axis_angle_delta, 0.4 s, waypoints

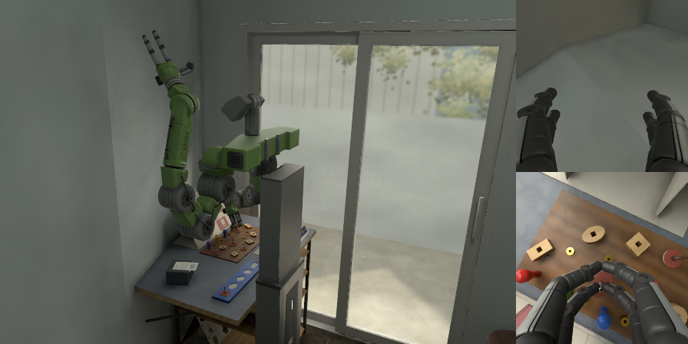R 399 -539 89, -33 -20 -92, -48 88 -2, 0, tips 18 -6 146, 18 7 146, -18 8 147, -18 -11 147. L 263 284 1103, 66 -31 68, 26 -76 -60, 126, tips 18 74 147, 18 -74 147, -18 -74 147, -18 74 147. Base. Camera -722 1450 1099, 43 -86 -28, -89 -45 2

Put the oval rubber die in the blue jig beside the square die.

right position: 1.3 7.1 5.9; rotation: 0.04 -0.10 -0.99 28.3; thumb: 0.0 0.2 -0.1; index: 0.0 -0.3 -0.1; middle: 0.0 -0.7 -0.2; ring: 0.0 0.7 -0.3
left position: -0.1 0.1 0.0; rotation: -0.62 0.78 -0.01 0.1; index: 0.0 0.0 0.0; middle: 0.0 0.0 0.0; ring: 0.0 0.0 0.0
base: 0.0 0.0 0.0
